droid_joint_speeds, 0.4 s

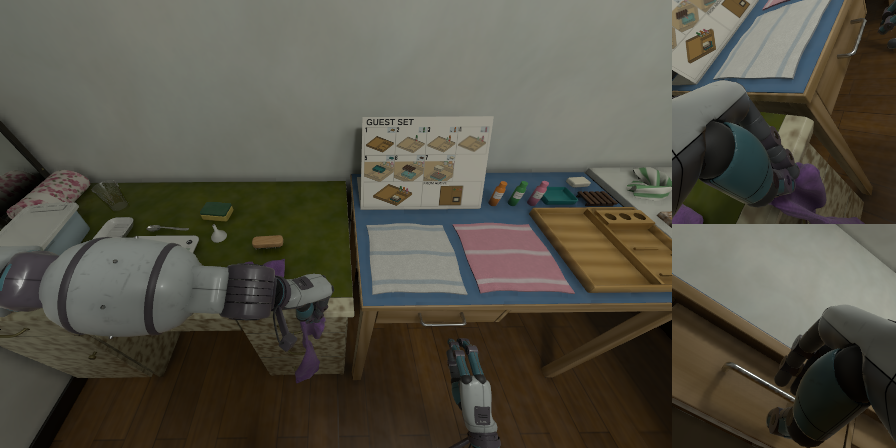R joints 6 45 -39 96 -120 -73 148, 465 -312 656, 97 1 -24, 24 0 97, 26, tips 21 35 153, 30 81 154, 5 81 154. L joints 99 51 -106 131 31 -50 54, 509 52 776, -1 1 -100, -71 70 2, 0, tips 19 -49 153, 30 -58 153, 6 -61 154. Torso joints 439. Base. Head 0 46. Camera 216 0 1395, 70 0 -72, 0 -100 0

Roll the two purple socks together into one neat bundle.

[0.00, 0.00, 0.00, 0.00, 0.00, 0.00, 0.00, 0.78, 0.000, 0.000, 0.000, 0.000, 0.000, 0.000, 0.000, 0.000, 0.000, -0.11, -0.04, 0.11, -0.15, -0.18, -0.04, 0.26, 1.00, 0.000, 0.000, 0.000, 0.000, 0.000, 0.000, 0.000, 0.000, 0.000, 0.001, 0.000, 0.000, 0.000, 0.00, 0.00]
